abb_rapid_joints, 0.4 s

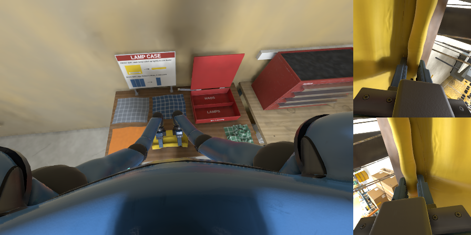R joints -22 19 47 16 -108 -69, 327 -53 27, -69 0 -72, 72 0 -69, 23. L joints -18 17 51 13 -110 -72, 328 87 27, -69 0 -72, -72 0 69, 23. Torso joints 834. Base. Head -6 63. Camera 96 -6 920, 45 -5 -89, -10 -99 0
T_ROB_R: MoveAbsJ [-22.1,19.4,47.2,16.0,-107.7,-68.9], vmax, fine, tool0;
T_ROB_R: g_MoveTo 22.7;
T_ROB_L: MoveAbsJ [-17.7,16.8,51.3,13.1,-110.1,-72.4], vmax, fine, tool0;
T_ROB_L: g_MoveTo 22.7;
Set_torso [834.1];
Set_base [0.0,0.0,0.0];
Set_head [-5.8,62.9];

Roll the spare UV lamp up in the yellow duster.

T_ROB_R: MoveAbsJ [-22.1,19.3,47.5,16.0,-107.7,-68.8], vmax, fine, tool0;
T_ROB_R: g_MoveTo 18.9;
T_ROB_L: MoveAbsJ [-17.7,16.8,51.2,13.1,-110.0,-72.5], vmax, fine, tool0;
T_ROB_L: g_MoveTo 18.8;
